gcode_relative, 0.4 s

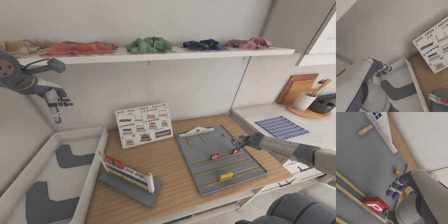R 425 -677 90, -3 -31 -95, 99 -11 0, 24, tips 15 28 124, 24 66 125, 6 67 125, -10 40 66, -21 39 60. L 592 200 510, 0 0 -100, -100 0 0, 96, tips 15 12 123, 21 -106 124, 4 -106 125, -13 -107 122, -28 -104 102. Base. Head -22 35. Camera 132 -33 744, 76 -30 -57, -37 -93 0

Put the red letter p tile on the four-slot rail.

T1 G91 G1 X-0.4 Y-3.4 Z-0.2 A0.2 B0.1 C-0.2 S23.9
